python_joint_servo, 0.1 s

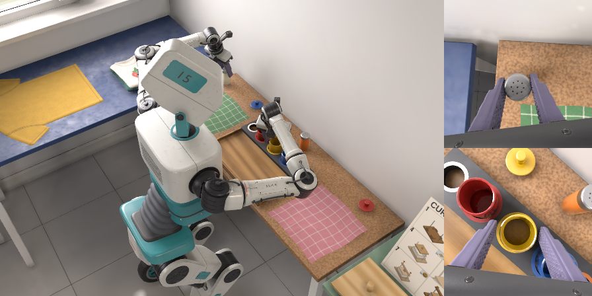R joints 79 18 -70 102 -111 94 -137, 480 16 61, 28 20 -94, 58 -81 0, 70. L joints 112 72 -108 82 -92 75 -155, 544 521 73, 33 9 -94, 25 -97 0, 39. Torso joints 216. Base. Camera -419 -1141 1512, 34 61 -71, 86 -51 -3
right.servo_j([1.387, 0.307, -1.226, 1.785, -1.938, 1.634, -2.382])
right.gripper.move(0.070)
left.servo_j([1.947, 1.254, -1.887, 1.437, -1.608, 1.309, -2.702])
left.gripper.move(0.039)
torso.move(0.216)
base.move(0.000, 0.000, 0.000)

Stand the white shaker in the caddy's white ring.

right.servo_j([1.453, 0.297, -1.185, 1.739, -1.877, 1.678, -2.404])
left.servo_j([1.989, 1.250, -1.855, 1.488, -1.601, 1.377, -2.693])
left.gripper.move(0.029)
